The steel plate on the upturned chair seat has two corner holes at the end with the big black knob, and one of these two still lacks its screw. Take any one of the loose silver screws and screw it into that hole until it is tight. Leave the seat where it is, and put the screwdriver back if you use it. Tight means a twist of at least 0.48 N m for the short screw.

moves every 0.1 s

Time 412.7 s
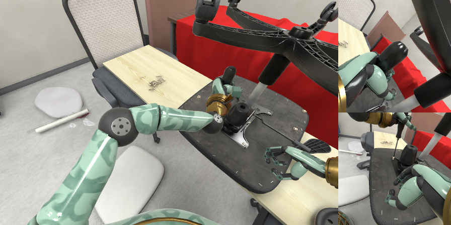C551 R570601281449586492485501599005t515527590i515552592m505536562e599595217 L555571339590500544544491411000t490482598i515472561m505475559e475555284

L501501488499533500500
L500501487500533500500
L499501488500533500500
L498501489500533500500
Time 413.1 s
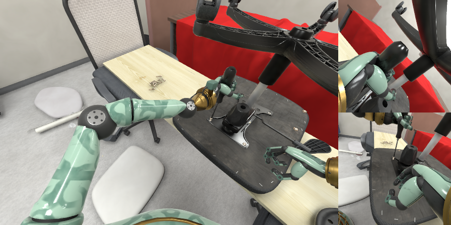C551 R570601281449586492485501599005t515527590i515552592m505536562e599595217 L557571332600500491491490401000t490482598i515472561m505475559e462562290

L495501490500533500500
L493501491500531500500
L493501493499526499500
L494501493499519499500
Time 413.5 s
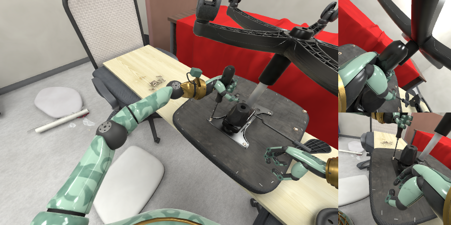C551 R570601281449586492485501599005t515527590i515552592m505536562e599595217 L555571327586501448449490415000t490482598i515472561m505475559e467576291

L496501494500510499500
hold
hold
hold
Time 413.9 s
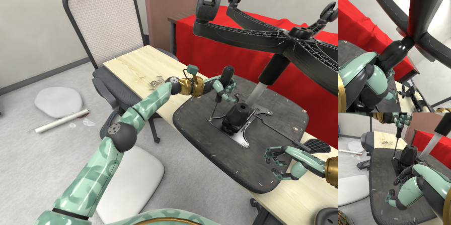C551 R570601281449586492485501599005t515527590i515552592m505536562e599595217 L554571326580501441441490420000t490482598i515472561m505475559e472576290

Li500502505m500501506
Lm500500509
Li500501506m500498511
Li500501506m500499510
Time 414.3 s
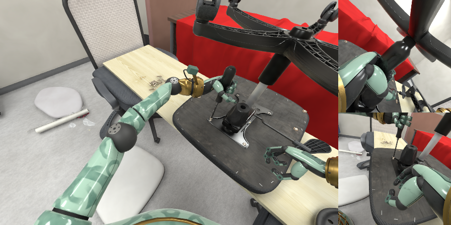C551 R570601281449586492485501599005t515527590i515552592m505536562e599595217 L554571326581501441441490420000t490482598i516474566m505475567e471576289

Li500501502m500501503
Li500500499m500501499
Li500499498m500499496
Li501499499m500497497
hold
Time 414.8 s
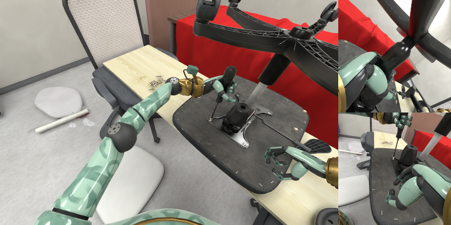C551 R570601281449586492485501599005t515527590i515552592m505536562e599595217 L554571326581500441441490420000t490482598i516474567m505473568e471576289

hold
hold
hold
L498499496
hold
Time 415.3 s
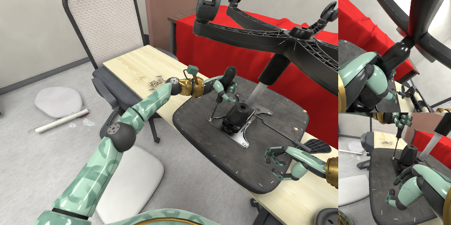C551 R570601281449586492485501599005t515527590i515552592m505536562e599595217 L554571326581500441441490420000t490482598i517473568m505472568e471576290

hold
L498500497
hold
L499500498500499500500
L500500501500492500500
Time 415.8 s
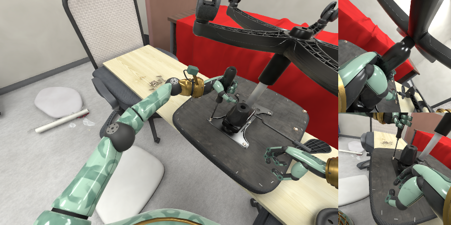C551 R570601281449586492485501599005t515527590i515552592m505536562e599595217 L554571326582500443443490418000t490482598i517473568m505472568e470576290

L501499503500482500500
L503498505500473500500
L504497506500467500500
L503497508500463499500e510444490
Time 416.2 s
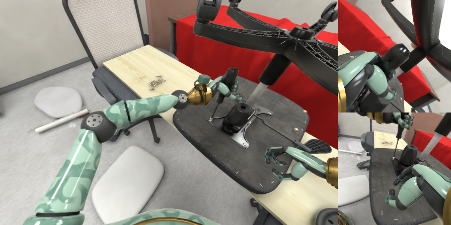C551 R570601281449586492485501599005t515527590i515552592m505536562e599595217 L557571329597501475475490404000t490482598i517473568m505472568e461568291

L500499512500460499500
L497501515500458500500
L495500514501458500500m499499500e546486478
L495500510501465501500i499499500m499499499e538505486
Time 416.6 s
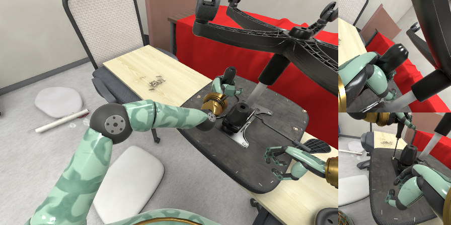C551 R570601281449586492485501599005t515527590i515552592m505536562e599595217 L555570339591499541541491409000t490482598i517473568m505472568e475552283

L496501505500474501500m499498499e528516493
L497502502499485500500e517515497
L498501500499494500500m500499499
Li501500500
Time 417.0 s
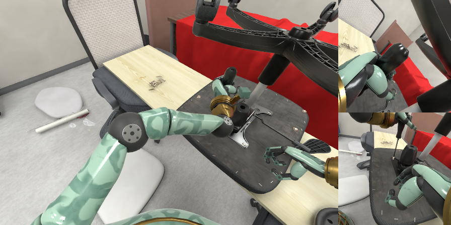C551 R570601281449586492485501599005t515527590i515552592m505536562e599595217 L554571341582500557557491418000t490482598i516473568m504471567e482556281

Li501501500m501502499
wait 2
L499500499
L500500500
hold
